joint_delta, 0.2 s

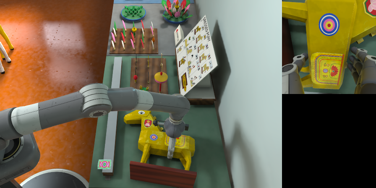R joints 21 71 15 56 -42 69 -71, 732 -192 60, -9 -8 -99, 64 76 -12, 132, tips 0 -79 176, 30 77 178, 0 77 178, -30 77 178. Torso joints 790. Base. Camera 279 -698 1266, 31 55 -78, 87 -50 -1

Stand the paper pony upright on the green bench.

R500516498494502486504501t500500500i500500500m500500500r500500500 B500500500
